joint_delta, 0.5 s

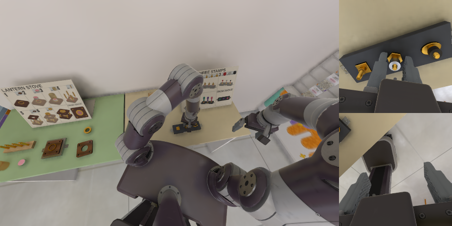R joints 16 -9 15 126 1 47 -16, 303 -256 276, 1 1 -100, 0 -100 -1, 94. L joints -31 34 28 105 0 13 31, 355 11 42, 1 0 -100, 0 -100 0, 29. Torso joints 783. Base. Camera 5 21 782, 47 17 -87, 33 -94 0

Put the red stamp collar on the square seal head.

R499500500500500500501500 L543463485517503535454500 B500500500
